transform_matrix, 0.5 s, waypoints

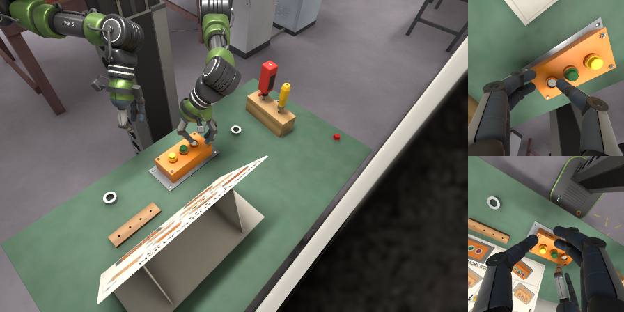R 222 -239 1031, 0 0 -100, -57 82 0, 24, tips 0 -21 145, 12 20 147, -12 20 147. L 346 -110 962, 1 1 -100, -61 -79 -2, 32, tips 0 25 146, 12 -24 147, -12 -24 147. Base. Camera 777 -469 1604, -38 48 -79, 73 68 6
right matrix: -0.823 -0.567 0.002 0.222 -0.567 0.823 0.002 -0.239 -0.002 0.001 -1.000 1.031; gripper: 0.024; thumb: 0.000 -0.021 0.145; index: 0.012 0.020 0.147; middle: -0.012 0.020 0.147
left matrix: 0.791 -0.611 0.013 0.346 -0.611 -0.791 0.011 -0.110 0.003 -0.016 -1.000 0.962; gripper: 0.032; thumb: 0.000 0.025 0.146; index: 0.012 -0.024 0.147; middle: -0.012 -0.024 0.147
base: 0.000 0.000 0.000

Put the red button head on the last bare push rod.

right matrix: -0.823 -0.567 0.002 0.223 -0.567 0.823 0.000 -0.238 -0.002 -0.001 -1.000 1.031; thumb: 0.000 -0.020 0.145; index: 0.012 0.019 0.147; middle: -0.012 0.021 0.147
left matrix: 0.976 -0.216 0.007 0.443 -0.216 -0.976 0.011 0.032 0.004 -0.012 -1.000 0.952; index: 0.012 -0.023 0.147
